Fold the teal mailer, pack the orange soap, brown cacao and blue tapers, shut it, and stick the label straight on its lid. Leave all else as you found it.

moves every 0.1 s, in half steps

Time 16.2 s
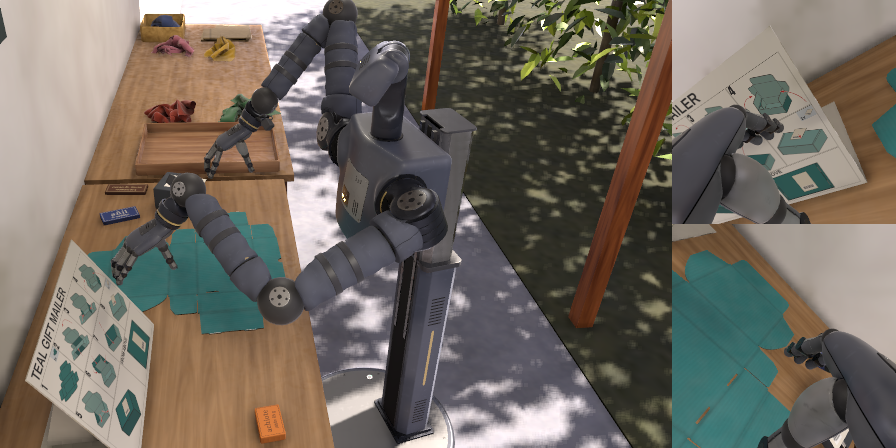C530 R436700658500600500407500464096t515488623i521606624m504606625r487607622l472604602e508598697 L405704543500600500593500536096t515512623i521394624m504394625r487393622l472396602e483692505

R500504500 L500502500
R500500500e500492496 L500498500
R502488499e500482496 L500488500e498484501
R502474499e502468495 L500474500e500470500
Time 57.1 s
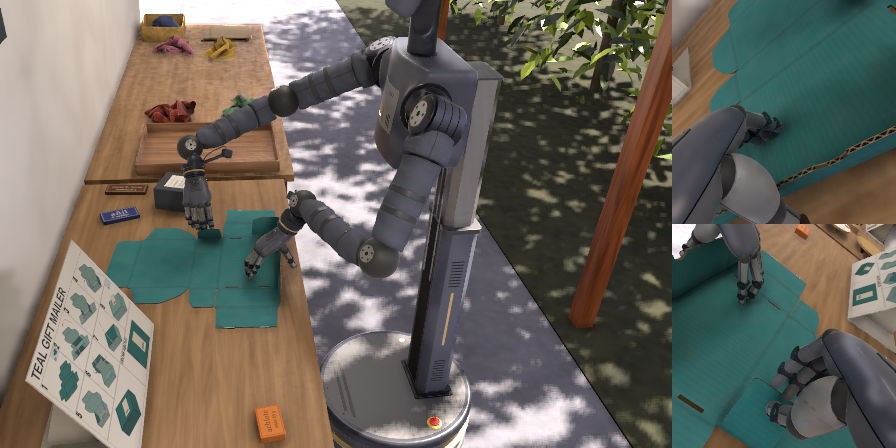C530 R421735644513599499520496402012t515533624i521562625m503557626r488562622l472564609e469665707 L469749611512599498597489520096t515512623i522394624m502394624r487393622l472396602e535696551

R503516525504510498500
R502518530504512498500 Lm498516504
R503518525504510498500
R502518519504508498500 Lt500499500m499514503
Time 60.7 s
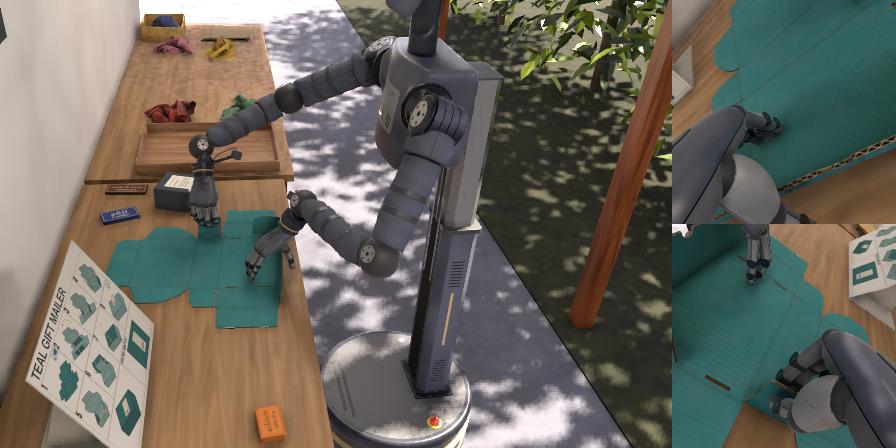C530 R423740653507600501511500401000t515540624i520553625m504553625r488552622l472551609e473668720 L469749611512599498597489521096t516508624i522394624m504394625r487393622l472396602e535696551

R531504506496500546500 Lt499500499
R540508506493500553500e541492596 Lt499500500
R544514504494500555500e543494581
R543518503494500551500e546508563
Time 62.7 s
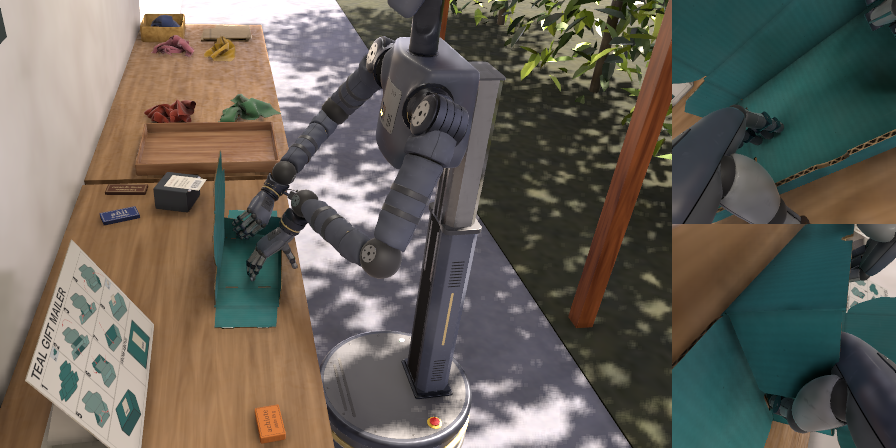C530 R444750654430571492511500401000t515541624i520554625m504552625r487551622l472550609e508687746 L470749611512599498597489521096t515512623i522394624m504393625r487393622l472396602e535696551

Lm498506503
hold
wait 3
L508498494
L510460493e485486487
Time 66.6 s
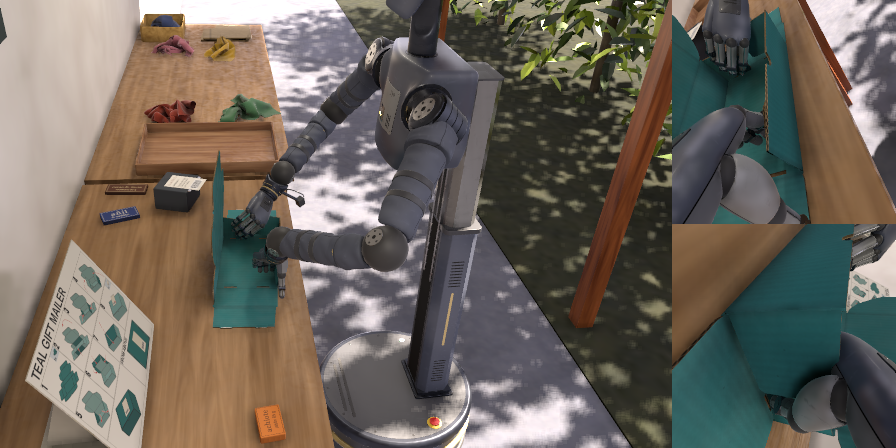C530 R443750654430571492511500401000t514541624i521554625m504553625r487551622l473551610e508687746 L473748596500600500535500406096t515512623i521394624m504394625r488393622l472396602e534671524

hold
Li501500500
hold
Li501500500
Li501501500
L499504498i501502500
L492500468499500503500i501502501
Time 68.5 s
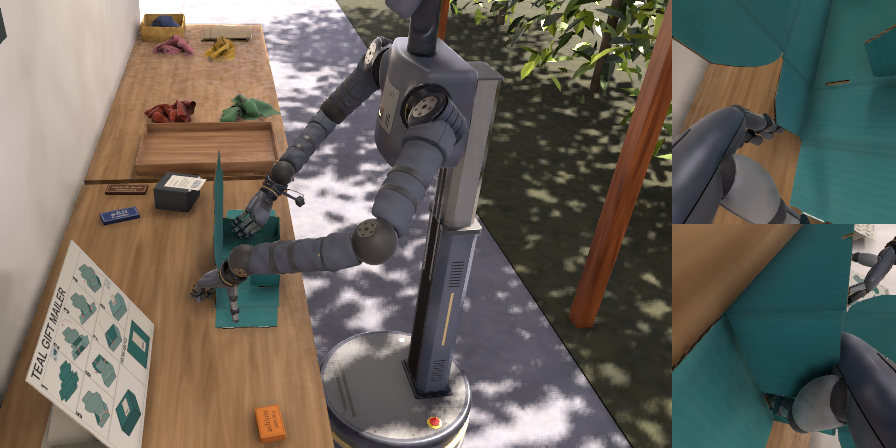C530 R443750654430571492511500401000t514541624i521554625m504553625r487551622l473551610e508686746 L441745563495600495571500430096t515512623i521395624m504394625r488393622l472396602e529668525

L554506517498522501500
L553506516500530500500i500499500
L545504528500538500500
L532504547500542500500
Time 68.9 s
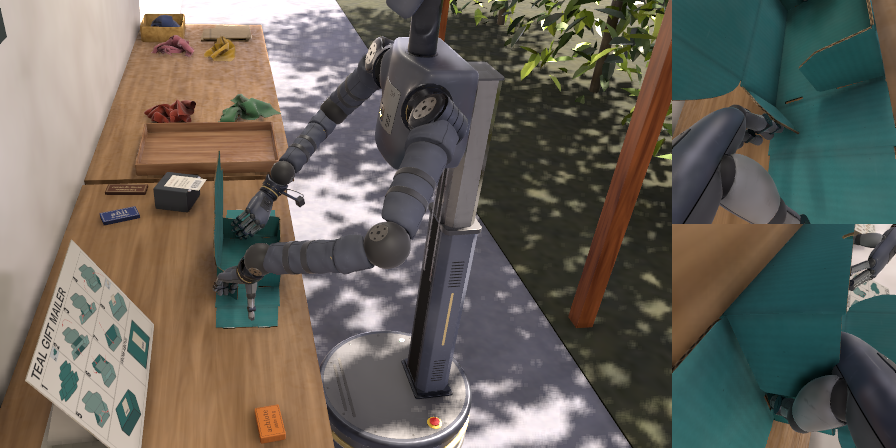C530 R443750654430571492511500401000t514541624i521554625m504553625r487551622l473551610e508686746 L454745569492600495553500415096t515512623i521395624m504394625r488393622l472396602e535667522

L516504565501542497500e473504514
L509504573501530497500
L504504568
L499504562
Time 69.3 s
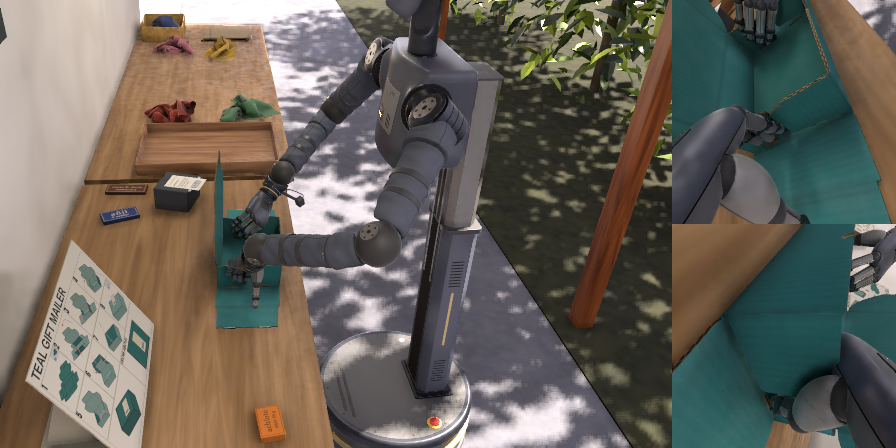C530 R443750654430571492511500401000t514541624i521554625m504553625r487551622l473551610e508686746 L457745582492600497535500406096t515512623i521396625m503396626r488393622l472396602e530669525

L487502550m501497500
L475502542
L468504536
L472504526m500501500
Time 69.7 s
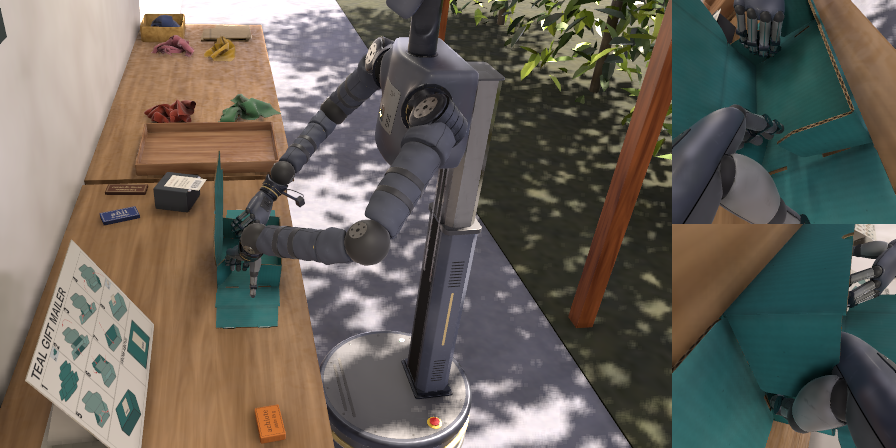C530 R443750654430571492511500401000t514541624i521554625m504553625r487551622l473551610e508687746 L454745593492600497534500406096t515512623i521395625m504393625r488393622l472397603e524671530

L481502511l499498499
L497494475
L514482434
L524476406501500497500
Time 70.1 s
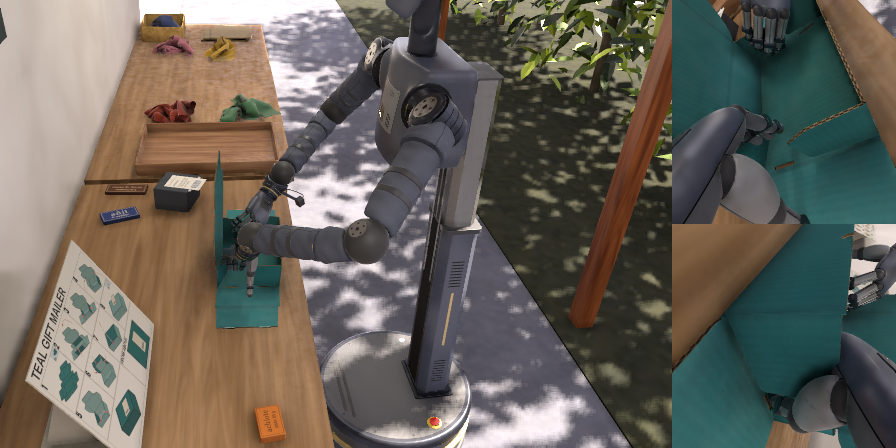C530 R443750654430571492511500401000t514541623i521554625m504553625r487551622l473551610e508687746 L453744590492600497534500406096t515512623i521395625m504394625r488393622l472395602e526669527

L527476398499500498500e548460450
L526482396495500498500
L525488394491500500500l500501500
L525496394487498501500
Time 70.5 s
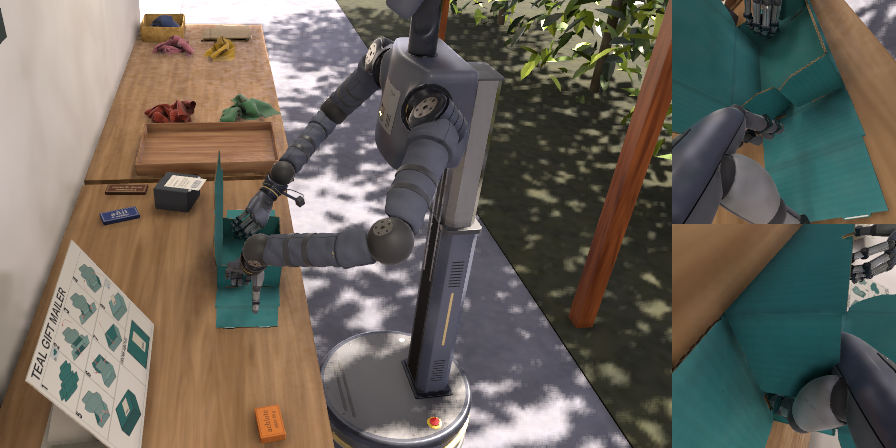C530 R443750654430571492511500401000t514541623i521554625m504553625r487551622l473551610e508687746 L460738565492600494535497406096t515512623i521395625m504394625r488393622l472395602e537662518

L524500393486498502500
L524514397489500500500
L525532403494500501500
L515546432
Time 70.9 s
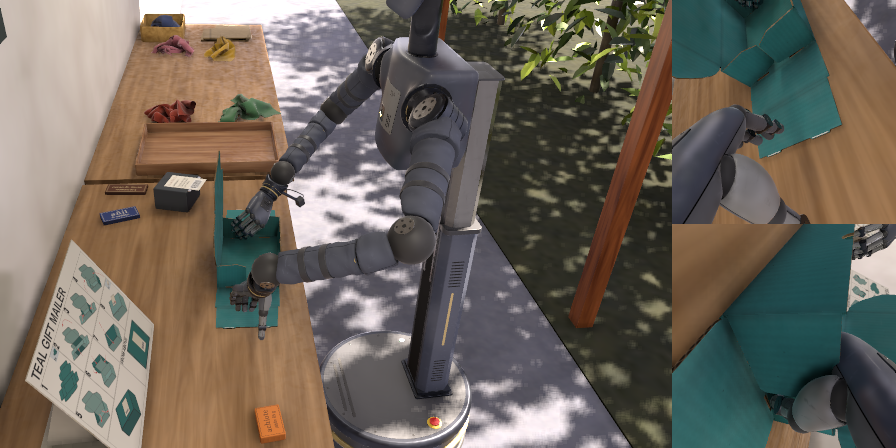C530 R443750654430571492511500401000t514541624i521554625m504553625r487551622l473551610e508687746 L466740542491599486535490407096t515512623i521395625m504394625r488393622l472396602e546658514

L506554464e498512505
L500540489
L497516497
hold
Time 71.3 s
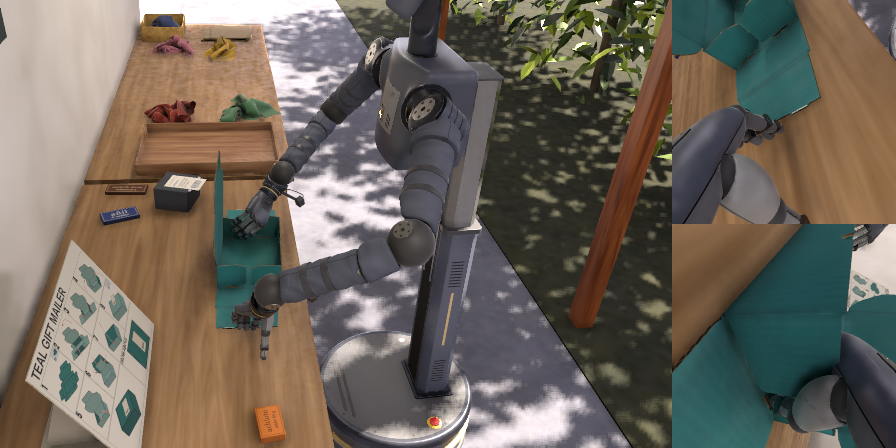C530 R443750654430571492511500401000t514541623i521554625m504553625r487551622l473551610e508687746 L467747537491599486535490407096t515512623i521395625m504394625r488393622l472396602e545660515

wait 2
L496504502
L495504502
hold
L496504502
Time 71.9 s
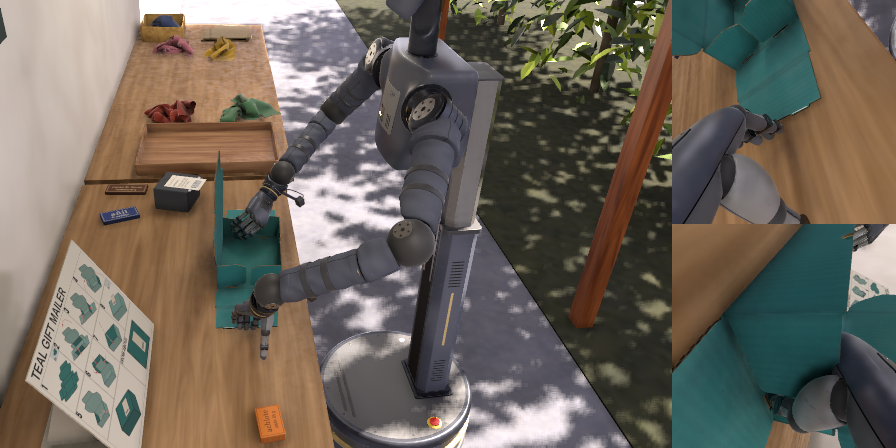C530 R443750654430571492511500401000t514541623i521554625m504553625r487551622l473551610e508687746 L467747538491599486535490407096t515512623i521395625m504394625r488393622l472396602e545660515

hold
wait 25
L497498503
L490474518
L485444535
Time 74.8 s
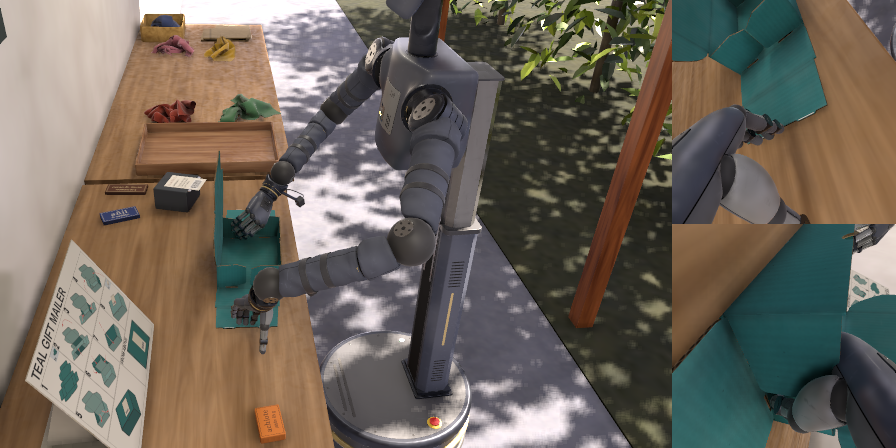C530 R443750654430571492511500401000t514541624i521554625m504553625r487551622l473551610e508687746 L466743540490599486535490407096t515512623i521395625m504394625r488393622l472396602e545659514

L480424557
L475422577501504502500
L469452597504514505500
L463484613508520507500e454516521
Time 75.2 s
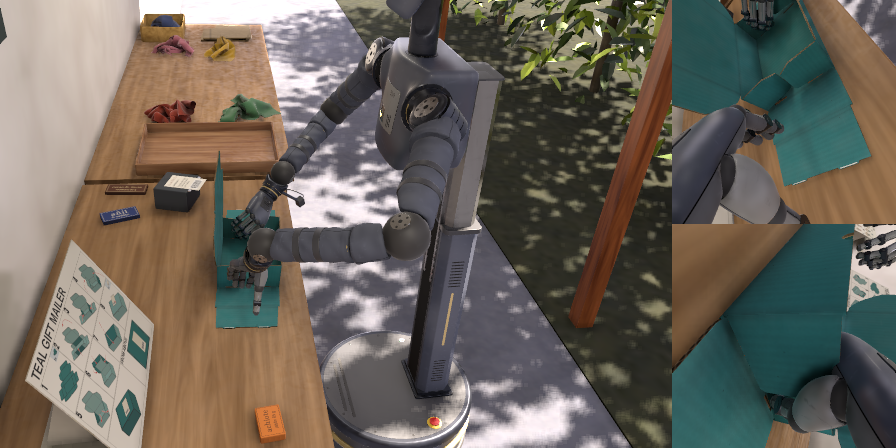C530 R443750654430571492511500401000t514541623i521554625m504553625r487551622l473551610e508687746 L461729559487598488529493405096t515512623i521395625m504394625r488393622l472396602e542656514

L460502621510522508500e445524529
L460506621509524509500
L465520617505522506500
L468536604503520503500
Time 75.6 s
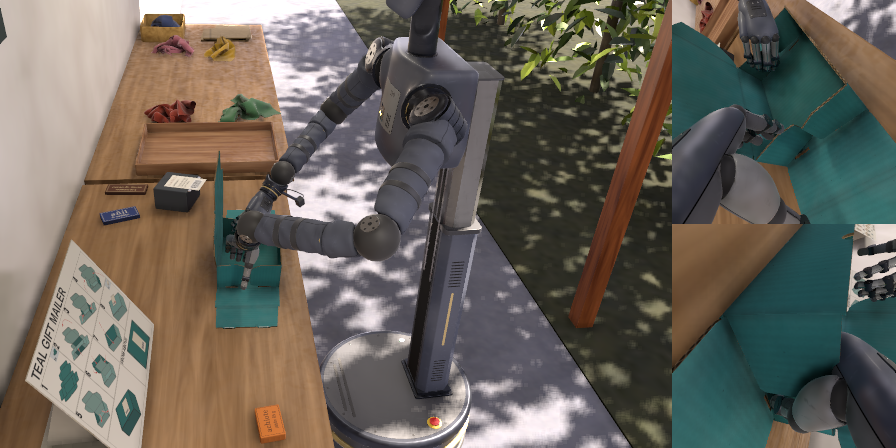C530 R443750654430571492511500401000t514541623i521554625m504553625r487551622l473551610e508687746 L453731585480598496513499401096t515512623i521395625m504394625r488393622l472396602e529663522

L479560564503512501500
L491572519
L499554487
L500524471
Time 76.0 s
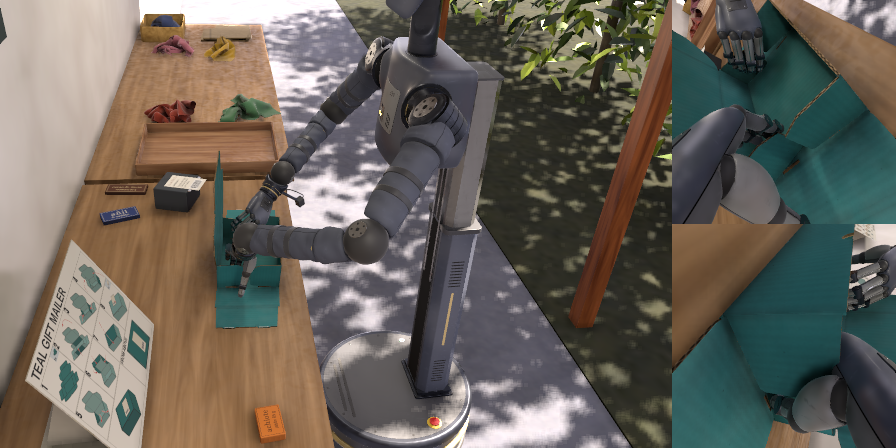C530 R443750654430571492511500401000t514541624i521554625m504553625r487551622l473551610e508687746 L451743588480598498510500400096t515512623i521395625m504394625r488393622l472396602e524670529

L500508467
L499506470
L497506475
L498506481e503490492
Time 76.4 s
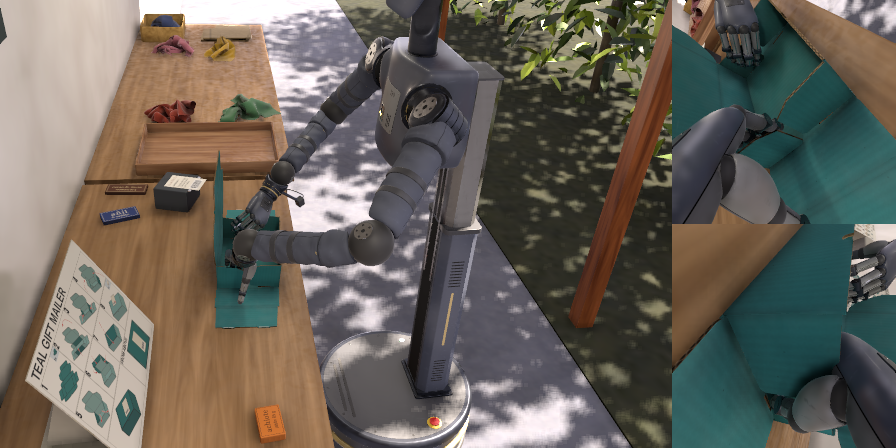C530 R443750654430571492511500401000t514541623i521554625m504553625r487551622l473551610e508687746 L452743583480598498510500400096t515512623i522393624m504394625r488393622l472396602e527670527

L498504490i499501500
L497498497
L497472508
L502444510
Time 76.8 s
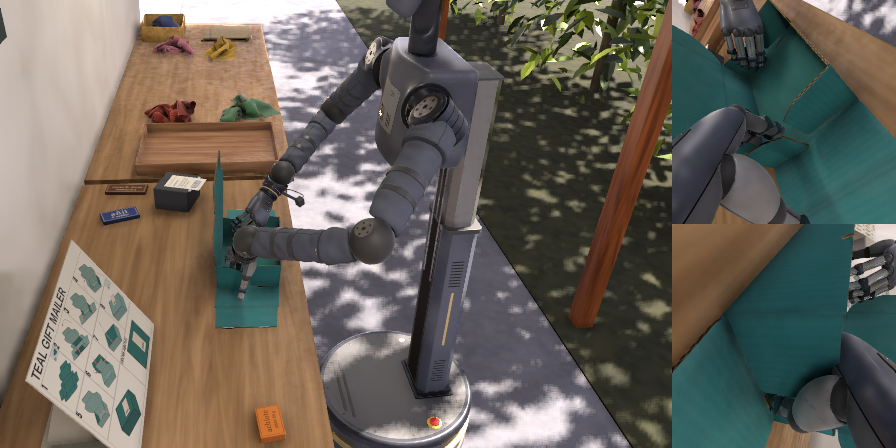C530 R443750654430571492511500401000t514541623i521554625m504553625r487551622l473551610e508686746 L452740582480598498510500400096t515512623i521398625m504394625r488393622l472396602e527668526

L516438477497490497500
L528450435494480492500
L536470405493472490500
L539492392491470491500
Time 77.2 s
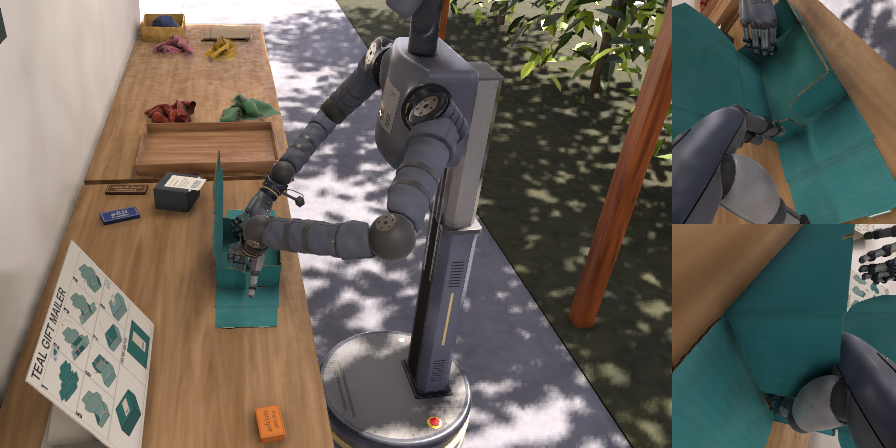C530 R443750654430571492511500401000t514541624i521554625m504553625r487551622l473551610e508686746 L459728567485598490526494404096t515512623i520399626m504394625r488393622l472396602e536659517

L536514390491476491500e555464466
L530534390494482492500e543476478
L521558396e531496491
L514574408499496498500
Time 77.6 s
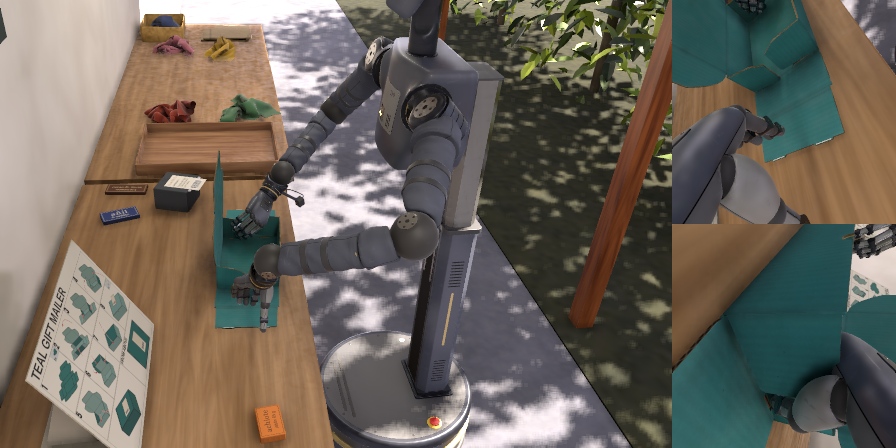C530 R443750654430571492511500401000t514541623i521554625m504553625r487551622l473551610e508687746 L466735546491599486536490407096t515512623i520399626m504394625r488393622l472396602e546655512

L506574440
L501564473
L499540494
L498516501
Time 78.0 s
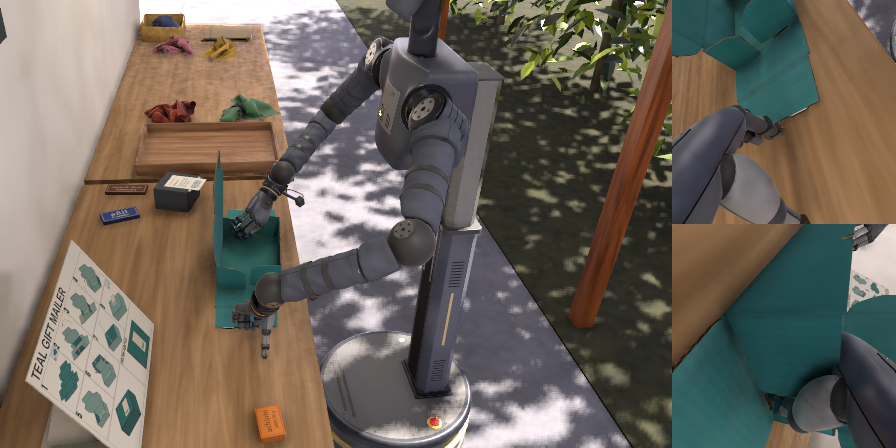C530 R443750654430571492511500401000t514541623i521554625m504553625r487551622l473551610e508687746 L467747538491599486536490407096t515512623i520399626m504394625r488393622l472396602e545660514

hold
hold
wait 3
L495518502
L494532507
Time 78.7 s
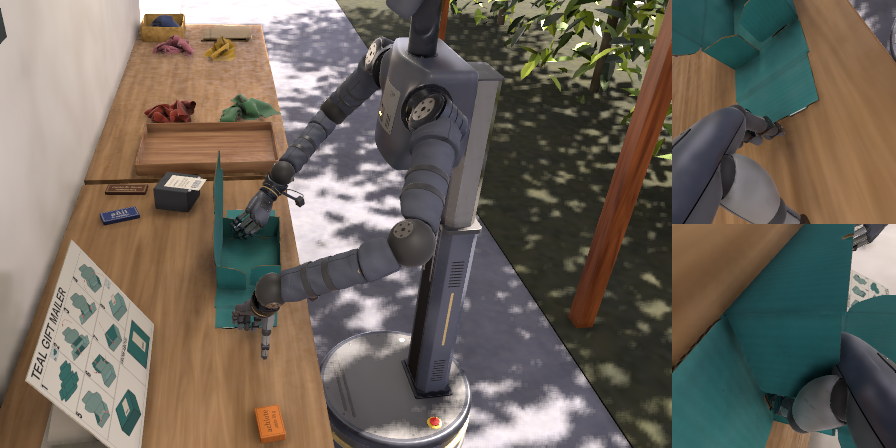C530 R443750654430571492511500401000t514541623i521554625m504553625r487551622l473551610e508687746 L467747538491598485536490407096t515512623i520399626m504394625r488393622l472396602e545661515

L495526518500502500500
L495510522
L497506519i501494498m500497500
L500502509
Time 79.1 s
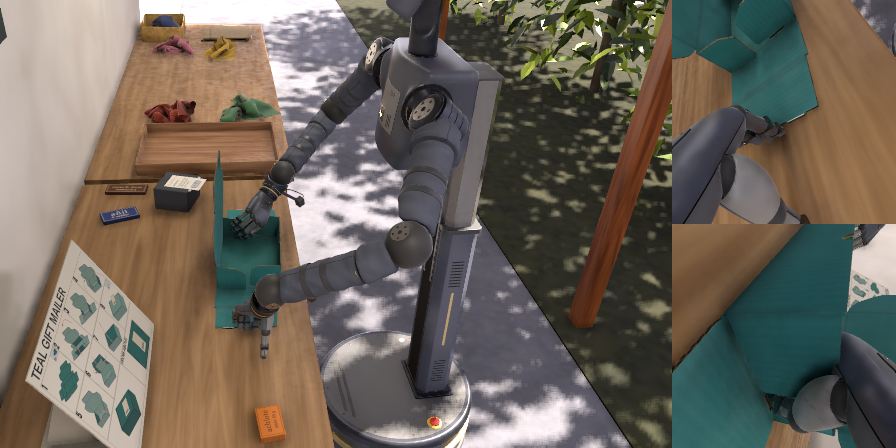C530 R443750654430571492511500401000t514541623i521554625m504553625r487551622l473551610e508687746 L466750541490598486536490407096t515512623i520398625m504396625r488393622l472396602e544662516

L498498501510502502500i501494498m500497500
L497494499523504507500i501494498
L496490502531504510500m499500500
L495486509534506511500i501493497m500501500
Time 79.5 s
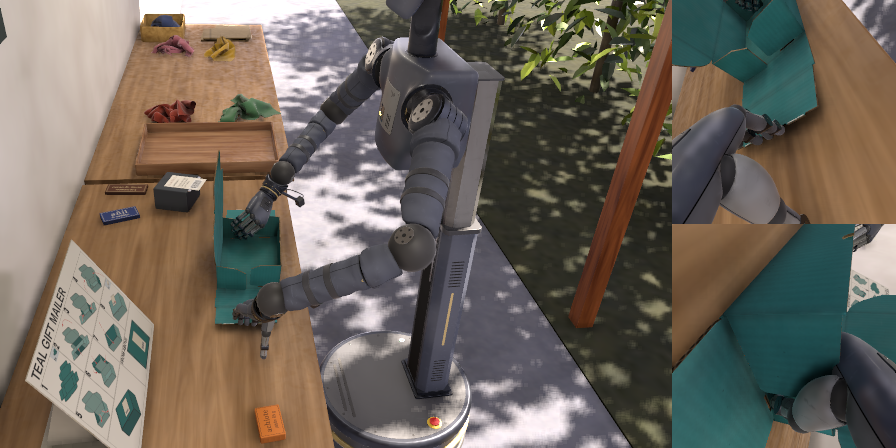C530 R443750654430571492511500401000t514541623i521554625m504553625r487551622l473551610e508687746 L466748542485599500534505406096t515512623i521397625m504393625r488393622l472396602e546664516

L495484518529506511500i501492497
R497526508 L493482527524504509500
L493484534518502505500i502489496
L492486536511502504500i501492497e499496498
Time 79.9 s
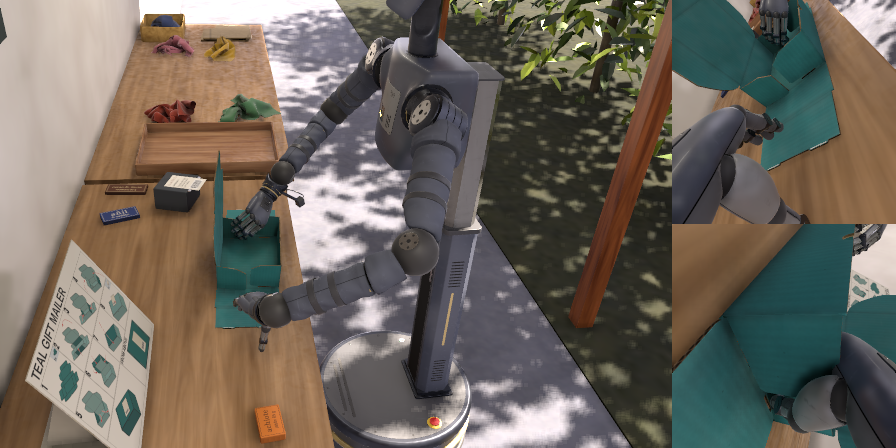C530 R443750654430571492511500401000t514541623i521554625m504553625r487551622l473551610e508687746 L465744547479596518530524408096t515512623i522391623m504394625r488393622l472396602e548667517

L492488532i500501501
L495490533499500498500i499504502
L494492536497500497500i499504502
L493494538495498498500
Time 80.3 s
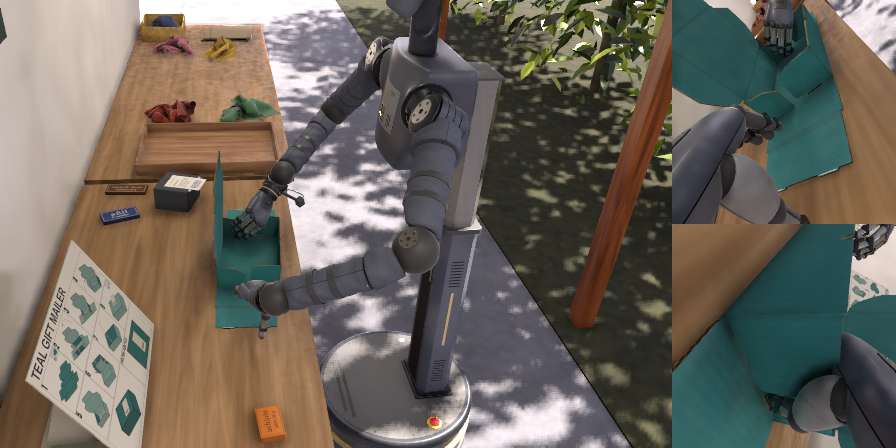C530 R443750654430571492511500401000t514541623i521554625m504553625r487551622l473551610e508687746 L465741553479596519530525408096t515512623i521392623m504394625r488393622l472396602e548666516

L494494549489498496500
L492496561486498493500
L490502561481498493500
L491512559481498493500
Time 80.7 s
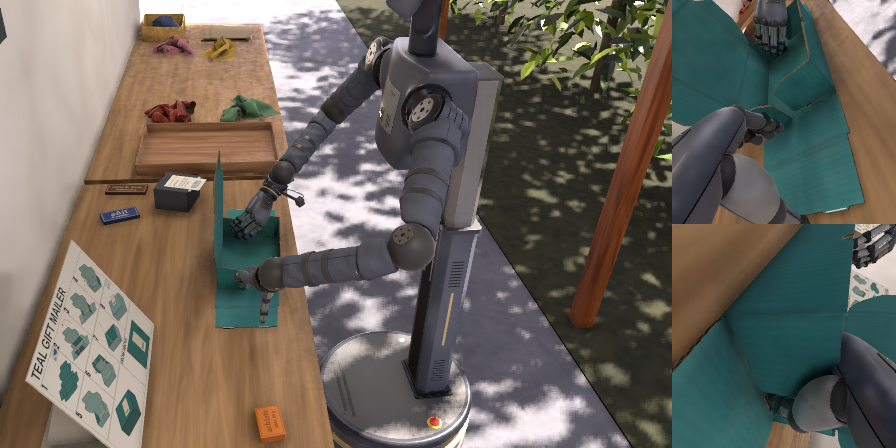C530 R443750654430571492511500401000t514541623i521554625m504553625r487551622l473551610e508687746 L464740564482598510532516407096t515512623i521394624m504394625r488393622l472396602e545664516

L493524552484498494500e467496508
L494526540e474502510
L497484508505500502500e504490494
L500440471516502506500
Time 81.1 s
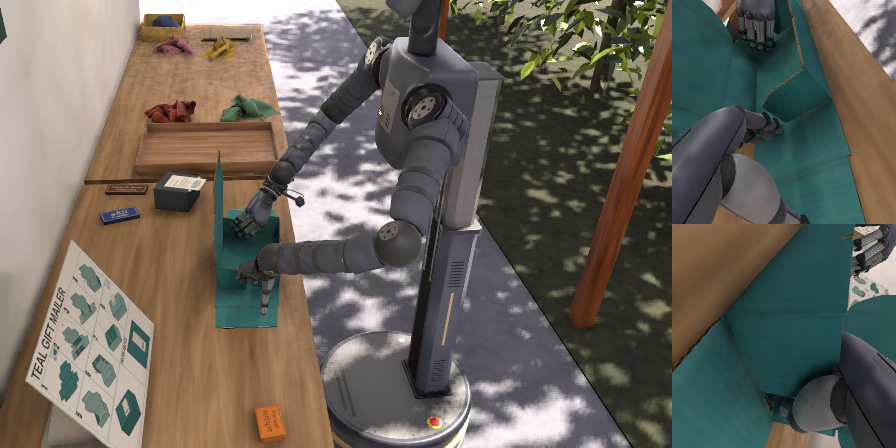C530 R442750654430571492511500401000t514541623i521554625m504553625r487551622l473551610e508687746 L463743574485599502533507406096t515512623i521394624m504394625r488393622l472396602e540663517

L503438433519502507500
L506464412518502505500
L505498399
L504520406
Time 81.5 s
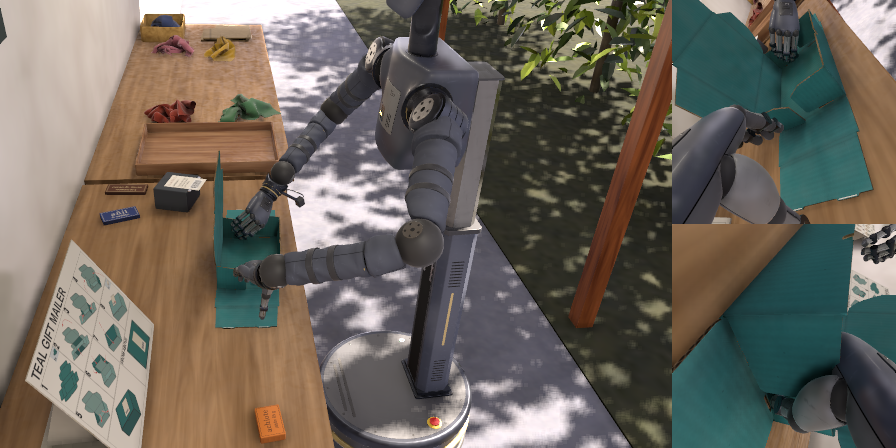C530 R443750654430571492511500401000t514541623i521554625m504553625r487551622l473551610e508686746 L465732556480597514532520407096t515512623i521394624m504394625r488393622l472396602e549660513

L502520442
L500510480500500500500
hold
hold
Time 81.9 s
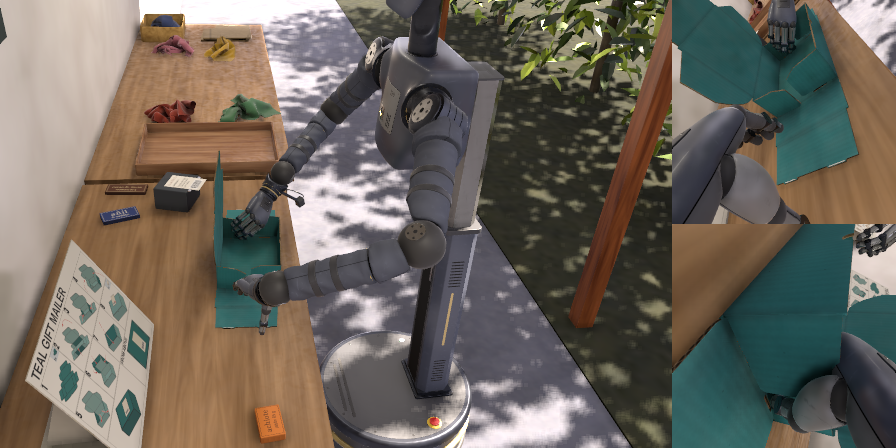C530 R443750654430571492511500401000t514541623i521554625m504553625r487551622l473551610e508687746 L465734549480597514531520407096t515512623i521394624m504394625r488393622l472396602e550660514

hold
hold
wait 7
L498502486486498493500
L499506470470496487500
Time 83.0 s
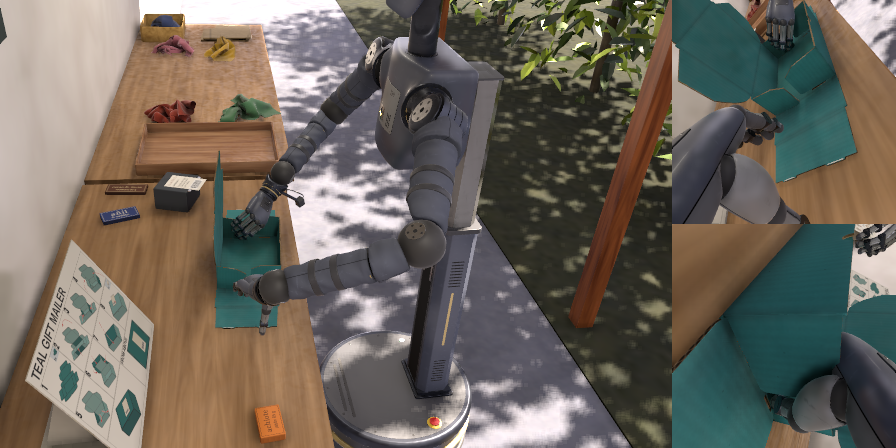C530 R443750654430571492511500401000t514541623i521554625m504553625r487551622l473551610e508687746 L466734547482598510532516407096t515512623i521394624m504394625r488393622l472396602e550659513

L502522460462494484500e483472492
L502544460463494486500e479486498
L498558472476496491500e481508506
L498564490e483522512
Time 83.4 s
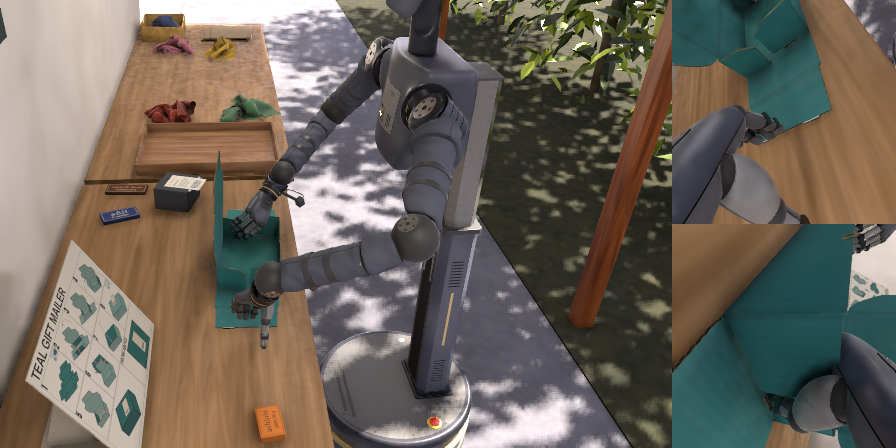C530 R443750654430571492511500401000t514541623i521554625m504553625r487551622l473551610e508687746 L467740539490599487536491407096t515512623i521394624m504394625r488393622l472396602e546657513

L498544496
hold
L497504499
hold
hold
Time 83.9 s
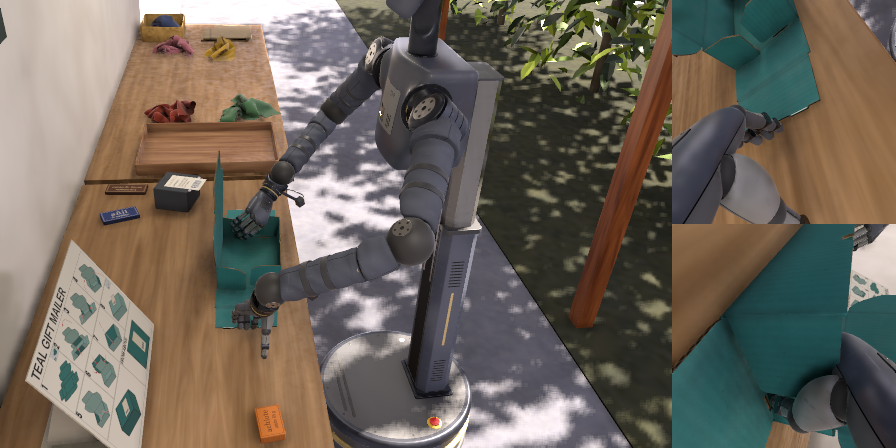C530 R443750654430571492511500401000t514541623i521554625m504553625r487551622l473551610e508687746 L467747538491599485536489407096t515512623i521394624m504394625r488393622l472396602e545659514

hold
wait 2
L498520505
L498532510
L496526520
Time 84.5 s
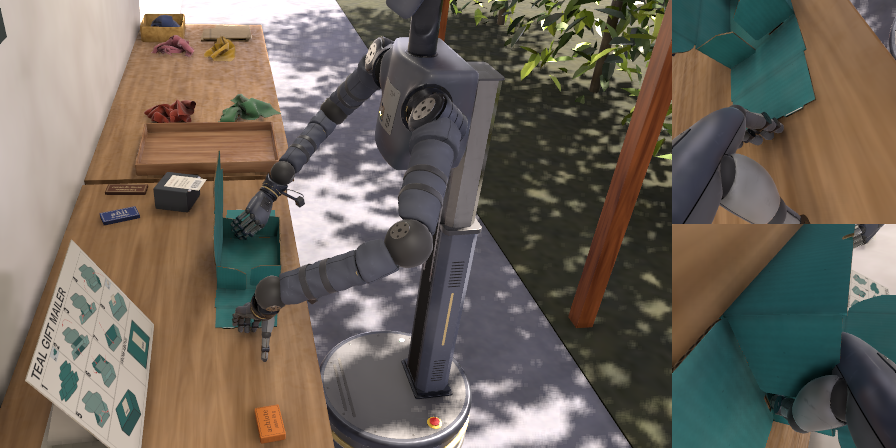C530 R443750654430571492511500401000t514541623i521554625m504553625r487551622l473551610e508687746 L467750539491599486536490407096t515512623i521394624m504395625r488393622l472396602e544661515

L494512527
L496510521m500497500
L499508512m500496500
L497504508i501497499m501495500
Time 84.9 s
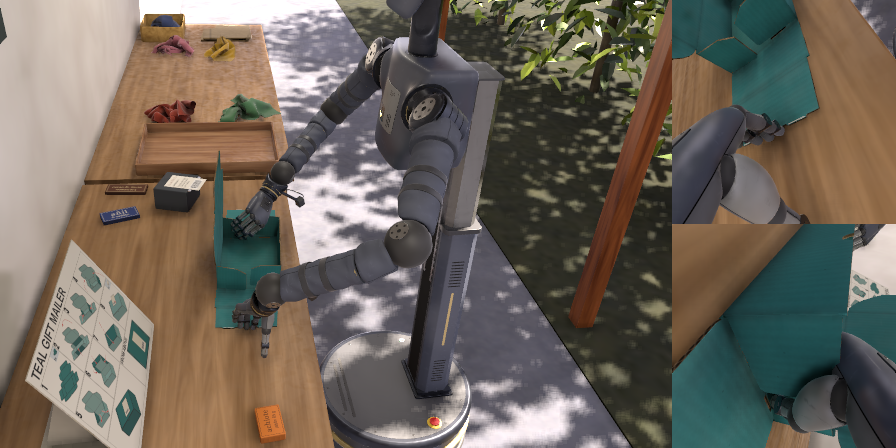C530 R443750654430571492511500401000t514541623i521554625m504553625r487551622l473551610e508687746 L466750542490599486537490408096t515512623i520398625m503395625r488393622l472396602e544662516

L498502505500502500500i502495499m501496500
L499500503511504504500i502494498m501497500
L498496501523504507500i502493498m500499500
L496490506533506509500i502492497
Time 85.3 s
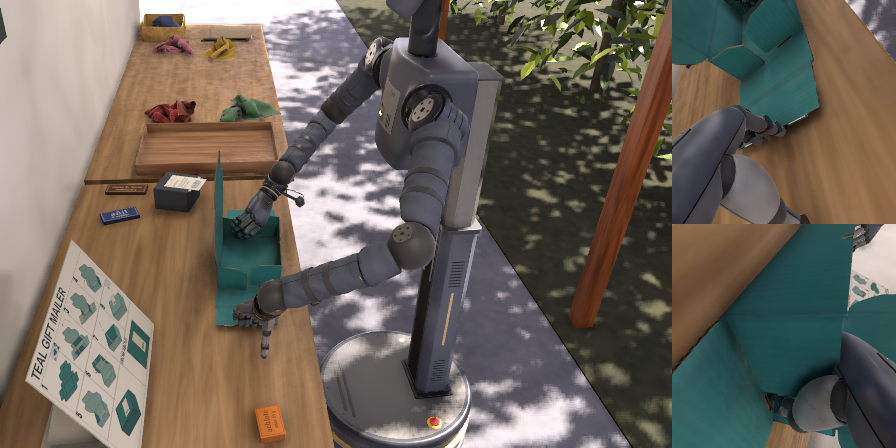C530 R443750654430571492511500401000t514541623i521554625m504553625r487551622l473551610e508687746 L466750542487599494535499406096t515512623i521399626m504393626r488393622l472396602e545663516

L494486511534506513500i502490496
L493484519529504511500m500499499
L494482525524504509500i501488496
L492484532519504507500i501487496m500500499
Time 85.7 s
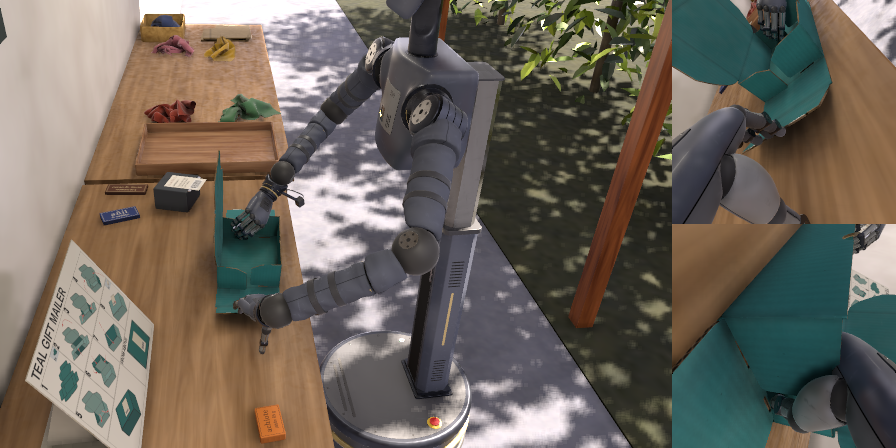C530 R442750654430571492511500401000t514541623i521554625m504553625r487551622l473550609e508687746 L466745545478596517531523408096t515512623i521399625m504392625r488393622l472396602e548666517

L493486538512504503500i501486495m500501500
L491488539i500497499
L493488534499500498500i499505502e501484493
L495490533497498497500i499504502
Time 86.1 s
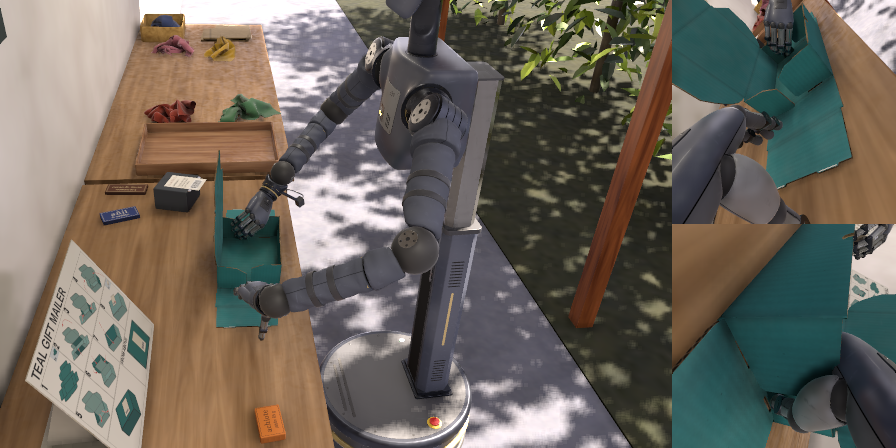C530 R442750654430571492511500401000t514541623i521554625m504553625r487551622l473550609e508687746 L465741554478596520530526408096t515512623i521392623m504393625r488393622l472396602e548666517

L494492536495498498500i500503501
L494494549489498496500
L491494559484498494500
L490502561481498493500
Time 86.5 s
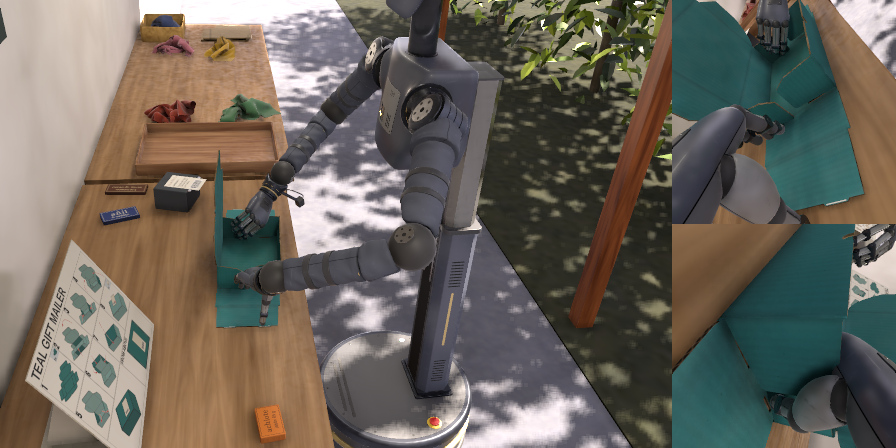C530 R442750654430571492511500401000t514541623i521554625m504553625r487551622l473550609e508687746 L464740564481598510532516407096t515512623i521397625m504393625r488393622l472396602e546664516

L491512559481498493500
L493524552486498493500e465498509
L494526540492498497500e471500509
L497484508503500503500
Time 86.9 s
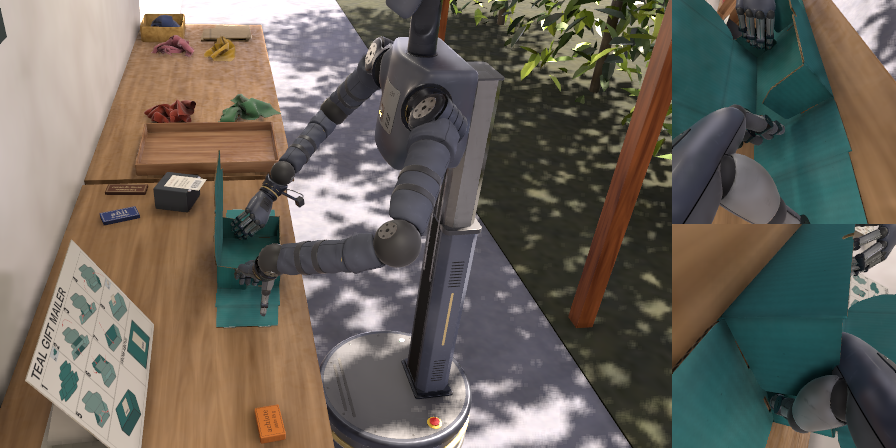C530 R442750654430571492511500401000t514541623i521554625m504553625r487551622l473550609e508687746 L463743574484599502534507406096t515512623i521397625m504393625r488393622l472396602e539663518

L500440471515502504500
L505438432519504507500
L505464410518504505500i500497499
L505498399512502503500
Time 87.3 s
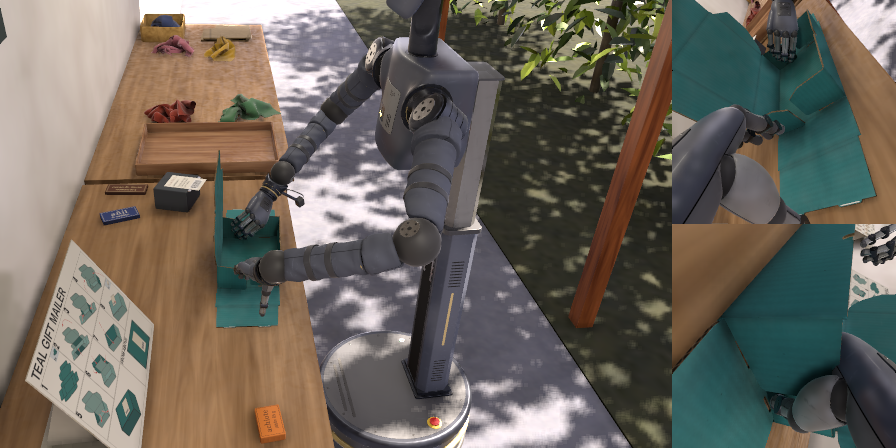C530 R442750654430571492511500401000t514541623i521554625m504553625r487551622l473550609e508687746 L464731559480597514531520407096t515512623i521396625m504393625r488393622l472396602e547659513

L504520406
L502520442
L500510480
hold
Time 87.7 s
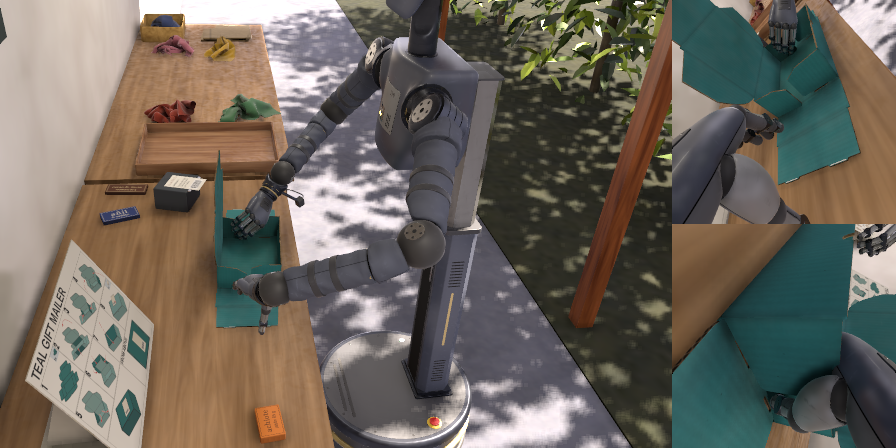C530 R442750654430571492511500401000t514541623i521554625m504553625r487551622l473550609e508687746 L465734549480597515531521407096t515512623i521394624m504393625r488393622l472396602e550660513

hold
hold
hold
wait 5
L497504499497498499500
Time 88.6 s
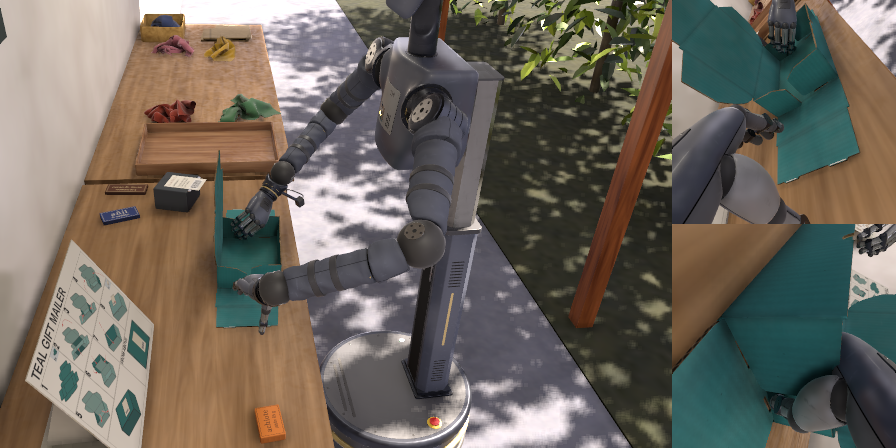C530 R442750654430571492511500401000t514541623i521554625m504553625r487551622l473550609e508687746 L465734549480597515531521407096t515512623i521394624m504393625r488393622l472396602e550660513

R499528507 L501502487484496494500
R499532507 L503504472470494487500
L503522463462494484500e485470491
L505542463462494484500
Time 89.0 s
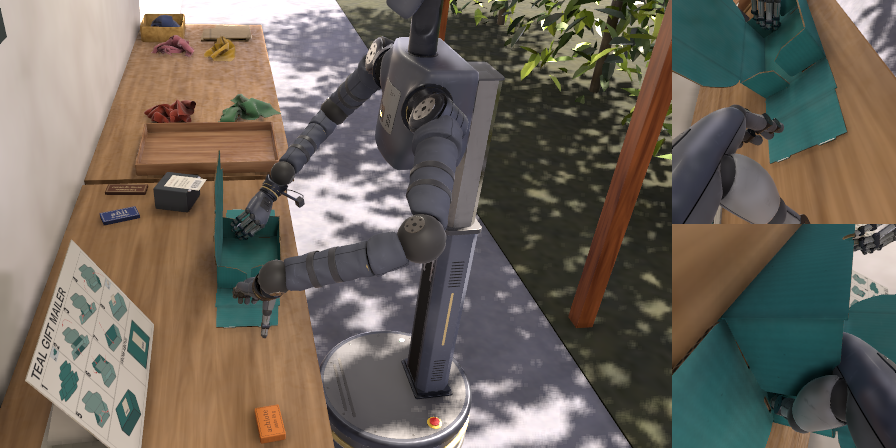C530 R442750654430571492511499401000t513541623i521554625m504553625r487551622l473550609e508687746 L467736543487599495535500406096t515512623i521394624m504393625r488393622l472396602e548655512

L501560473476494491500
L498568490492498497500
L497556499
L495534504
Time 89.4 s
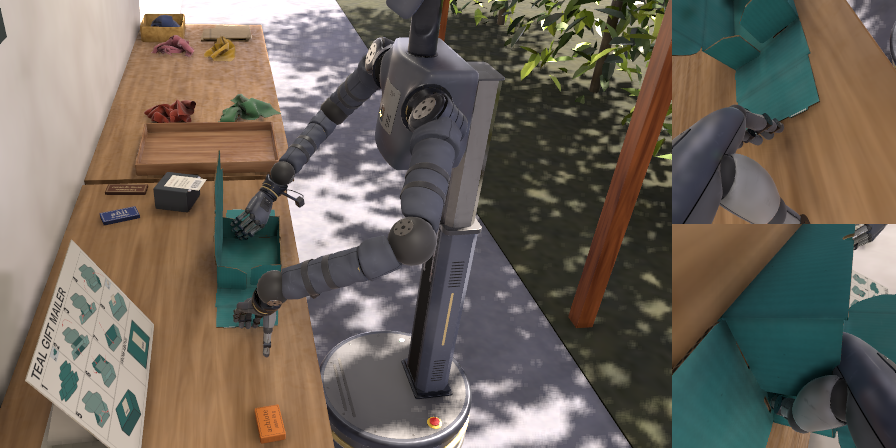C530 R442750654430571492511500401000t513541623i521554625m504553625r487551622l473550609e508687746 L468748539491598485537489408096t515512623i521394624m504393625r488393622l472396602e545659514

L494522507
L495518509
L495512513
L497510519
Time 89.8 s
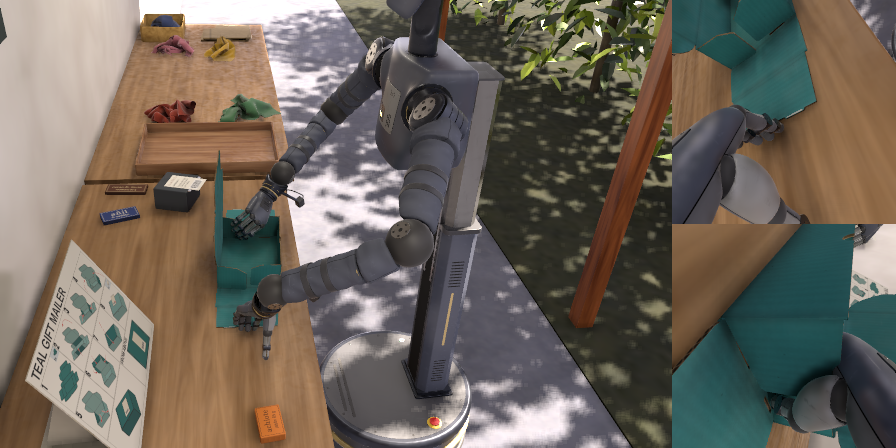C530 R442750654430571492511499401000t513541623i521554625m504553625r487551622l473550609e508687746 L467750541491598485538490408096t515512623i521394624m504396625r488393622l472396602e544661515

L498510514
Lm500497501
hold
Lm500496500
L497510503i500497499m501495500
hold
Li501496499m501494500
